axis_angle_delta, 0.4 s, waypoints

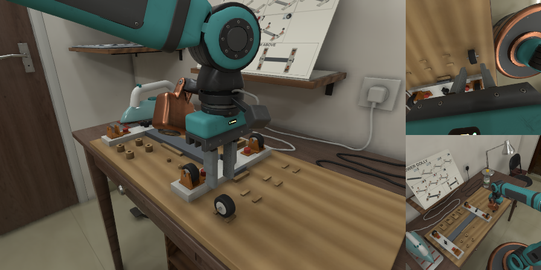R 465 3 859, 0 1 -100, -93 -37 0, 32. Camera 315 -322 1084, 32 87 -38, 94 -35 -2

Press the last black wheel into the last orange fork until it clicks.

position: 0.4 -1.2 -1.7; rotation: -0.61 -0.28 0.74 0.6
